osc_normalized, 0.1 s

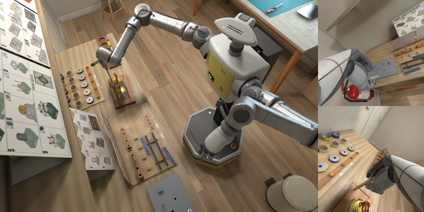R 672 -505 1032, -1 0 -100, 7 -100 0, 13, tips 16 36 134, 26 66 136, 7 65 135, -11 44 68. L 426 362 1254, 0 -1 -100, -96 -26 0, 35, tips 14 -25 134, 26 -77 136, 7 -77 135, -11 -43 71. Base. Camera 659 554 2061, -15 -50 -85, -90 42 -8

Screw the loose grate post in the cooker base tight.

[0.002, -0.001, -0.002, 0.007, -0.002, 0.290, 0.60, 0.000, 0.000, 0.000, 0.000, 0.000, 0.000, 0.000, 0.000, 0.000, 0.000, 0.000, 0.000, 0.000, -0.004, 0.001, 0.000, 0.000, 0.000, 0.32, 0.000, 0.000, 0.000, 0.000, 0.000, 0.000, 0.000, 0.000, 0.000, 0.000, 0.000, 0.000, 0.000, 0.000, 0.000]
